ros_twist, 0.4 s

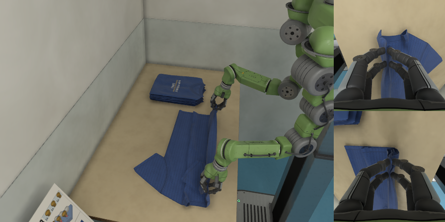R 377 -301 102, 25 0 -97, -97 1 -25, 0, tips 18 -3 147, 18 12 146, -18 9 146, -18 -8 147. L 379 299 101, 24 0 -97, 97 0 24, 0, tips 18 1 147, 18 -15 147, -18 -11 147, -18 5 146. Base. Camera 405 1113 1130, 15 -78 -61, -98 -19 1

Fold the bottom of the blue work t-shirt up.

right_twist: {linear: {x: 0.086, y: 0.000, z: 0.121}, angular: {x: 0.00, y: 0.01, z: 0.00}}
right_gripper: {position: 0.000}
right_thumb: {thumb_x: 0.000, thumb_y: 0.000, thumb_z: 0.000}
right_index: {index_x: 0.000, index_y: 0.000, index_z: 0.000}
right_middle: {middle_x: 0.000, middle_y: 0.000, middle_z: 0.000}
right_ring: {ring_x: 0.000, ring_y: 0.000, ring_z: 0.000}
left_twist: {linear: {x: 0.087, y: 0.000, z: 0.120}, angular: {x: 0.01, y: 0.02, z: 0.00}}
left_gripper: {position: 0.000}
left_thumb: {thumb_x: 0.000, thumb_y: 0.000, thumb_z: 0.000}
left_index: {index_x: 0.000, index_y: 0.000, index_z: 0.000}
left_middle: {middle_x: 0.000, middle_y: 0.000, middle_z: 0.000}
left_ring: {ring_x: 0.000, ring_y: 0.000, ring_z: 0.000}
cmd_vel: {linear: {x: 0.000, y: 0.000}, angular: {z: 0.000}}
